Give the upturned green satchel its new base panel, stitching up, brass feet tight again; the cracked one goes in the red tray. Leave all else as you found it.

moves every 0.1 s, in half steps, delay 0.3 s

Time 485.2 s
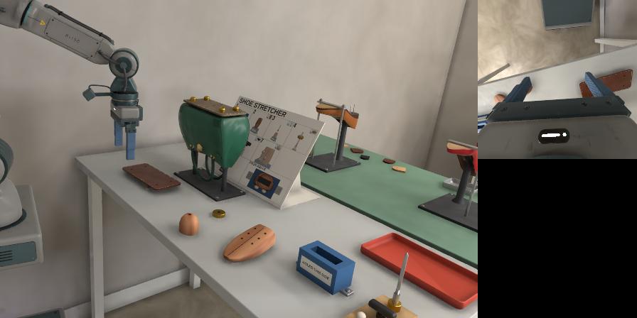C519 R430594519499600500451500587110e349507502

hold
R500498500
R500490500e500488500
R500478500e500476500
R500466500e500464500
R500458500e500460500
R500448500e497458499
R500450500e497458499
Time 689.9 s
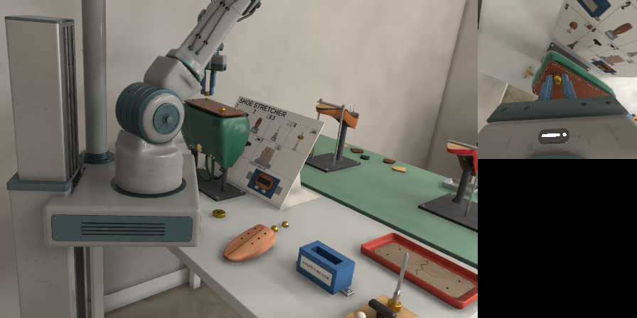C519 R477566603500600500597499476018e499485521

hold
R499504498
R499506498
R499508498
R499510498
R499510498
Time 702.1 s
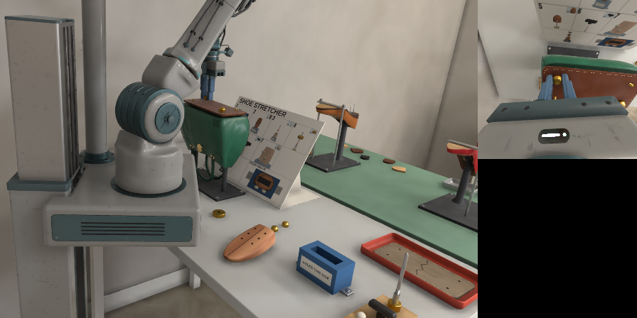C519 R477570603500600500569500427018e495483521

R499498498500622500500
R499498498500622500500
R499498498500622500500
R499498498503622501500
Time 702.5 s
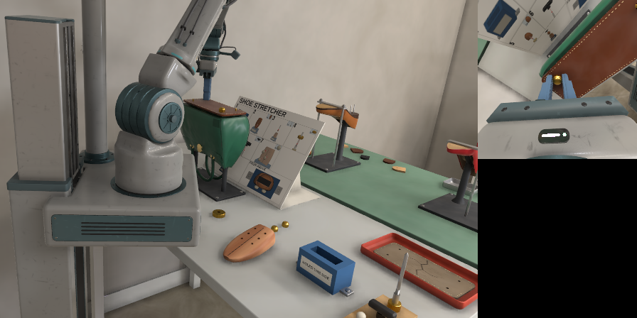C519 R477570603500600500497500400018e487479521

R499498498503622501500
R499498498500622500500
R499498498500622500500
R499498498501622502500
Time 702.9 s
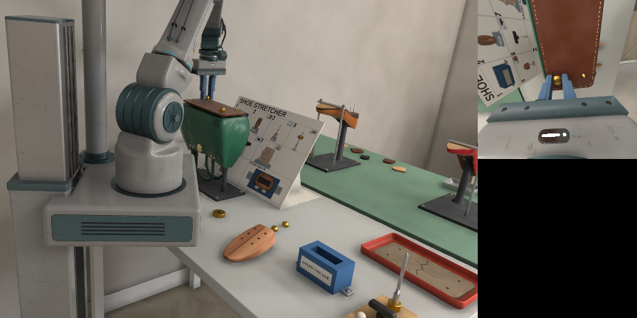C519 R477570603500600500414500449018e480477521

R499498498501622502500
R499498498501622502500
R499498498501622502500
R499498498501622502500
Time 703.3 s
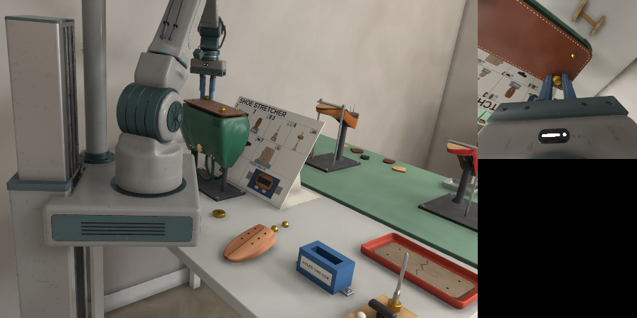C519 R477570603500600500406500535018e474475522

R499498498501622502500
R499498498502622499500
R499498498502622499500
R499498498500622500500
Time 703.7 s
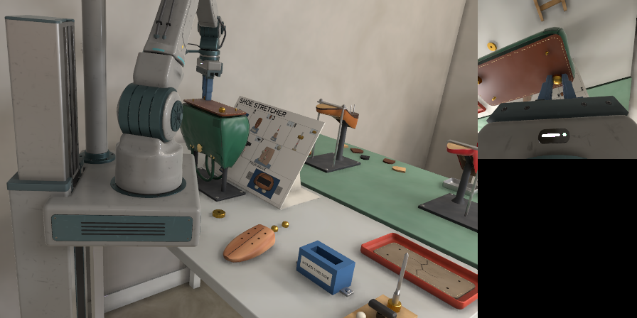C519 R476570603500600500469500595018e468475523

R499498498501606502515
R499498498500524500512
R499498498500434500500
R502498499500386500500
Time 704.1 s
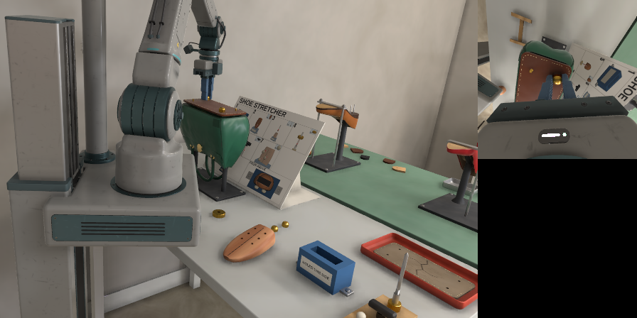C519 R477570603500600500555500583018e462475524

R502500499500378500500
R500500500499378498500
R500500500499378498500
R500500500500378500500
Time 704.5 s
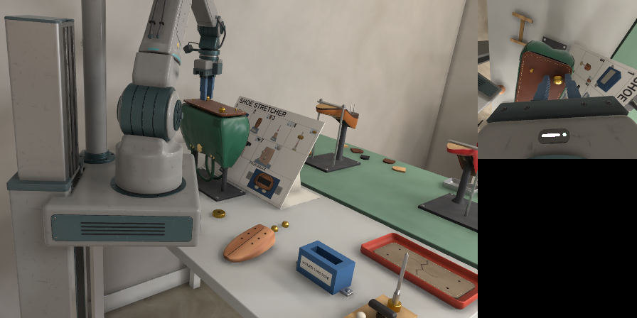C519 R476570603500600500533500594030e464475523

R502500499500378500500
R502500499499378498500
R500500500497378499500
R499500498497378499500
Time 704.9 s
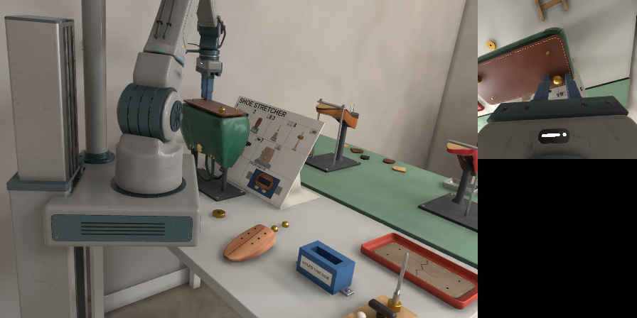C519 R476570603500600500447500585030e470475522

R500500500500378500500
R500500500500378500500
R500500500499378498500
R500500500499378498500
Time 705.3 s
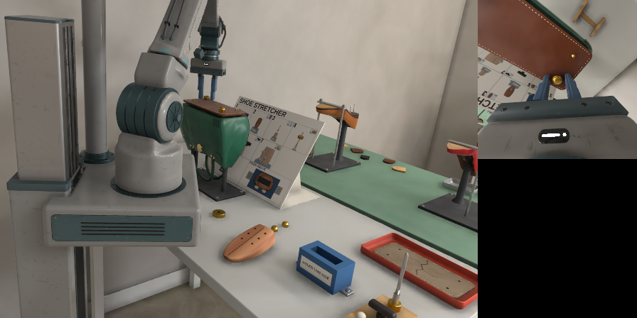C519 R476570603500600500401500512030e476476522

R499500498497378499500
R502500499498378501500
R500500500500378500500
R500500500500378500500
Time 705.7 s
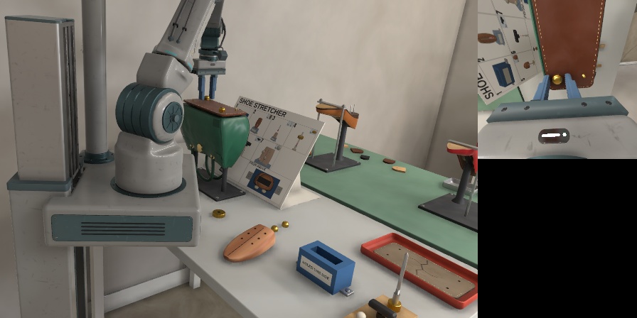C519 R476570603500600500429500430030e483477521

R500500500499378498500
R500502500499378498500
R499502498500378500500
R499500498500378500500
